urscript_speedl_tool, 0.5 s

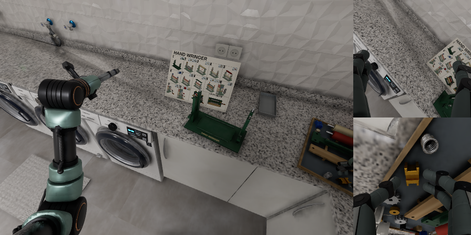R 733 704 266, 23 97 0, -2 0 100, 34, tips 0 -27 145, 12 25 146, -12 25 146. L -288 372 502, -7 49 87, 87 -40 29, 126, tips 0 75 145, 12 -74 147, -12 -74 147. Base. Head 0 49. Camera 757, 0 75 66, 100 0 0

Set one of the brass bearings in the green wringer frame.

speedl(in_tool([0.001, 0.000, 0.043, 0.00, 0.00, 0.00]), a=5) # right
rq_move(186) # right
set_thumb([0.000, 0.000, 0.000]) # right
set_index([0.000, 0.000, 0.000]) # right
set_middle([0.000, 0.000, 0.000]) # right
speedl(in_tool([0.000, -0.001, 0.000, 0.00, 0.00, 0.00]), a=5) # left
rq_move(0) # left
set_thumb([0.000, 0.000, 0.000]) # left
set_index([0.000, 0.000, 0.000]) # left
set_middle([0.000, 0.000, 0.000]) # left
set_base([0.000, 0.000, 0.000])
set_head([0.00, 0.00])
